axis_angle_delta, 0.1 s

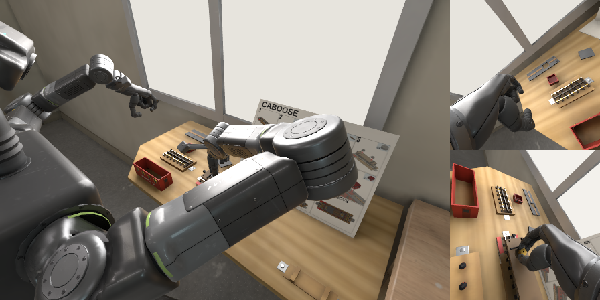R 459 -15 77, -1 3 -100, 67 74 2, 9, tips 15 35 124, 24 58 125, 7 60 125, -10 43 56, -22 42 51. L 449 327 197, 0 0 -100, -100 0 0, 23, tips 17 -20 106, 17 -74 107, 6 -44 74, -10 -40 66, -21 -39 59. Base. Camera 26 -451 586, 62 55 -56, 65 -76 -3

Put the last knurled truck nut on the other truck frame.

right position: 0.1 0.2 0.0; rotation: 0.00 0.00 -1.00 20.0; gripper: 0.0; thumb: 0.2 1.7 -0.6; index: -0.2 -0.8 -0.3; middle: -0.1 -0.9 -0.4; ring: 0.0 0.0 0.0; little: 0.1 -0.1 0.1
left position: 0.0 0.0 0.0; gripper: 2.4; thumb: 0.0 0.1 0.0; index: 0.0 0.0 0.0; middle: 0.0 0.0 0.0; ring: 0.0 0.0 -0.1; little: 0.0 0.0 0.0
base: 0.0 0.0 0.0
